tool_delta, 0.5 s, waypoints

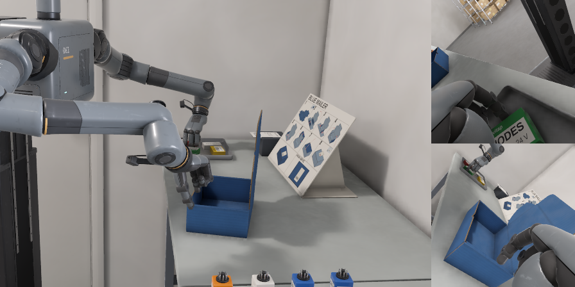R -25 452 1161, 25 95 18, 34 -26 90, 32, tips 16 13 123, 26 79 125, 6 44 75, -13 40 67. L -69 573 1965, 1 100 1, 25 -1 97, 31, tips 17 -12 124, 26 -76 125, 6 -44 75, -13 -40 67. Base. Camera 600, 1 27 96, 100 -5 0

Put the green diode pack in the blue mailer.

R500500500500500500501t500500500i500500500m500500500r500500500 L500500500500500500483t501487499i499513498m500500495r500500495 B500500500
